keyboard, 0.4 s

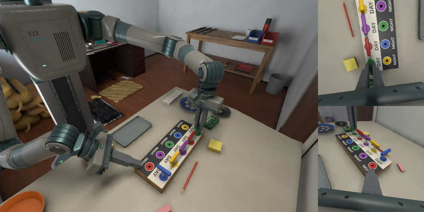R -76 511 334, 77 63 10, 13 0 -99, 0. L 181 486 505, 0 100 -1, -79 0 61, 11. Camera 1343, 0 59 80, 100 -1 0

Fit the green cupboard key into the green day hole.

L> z23
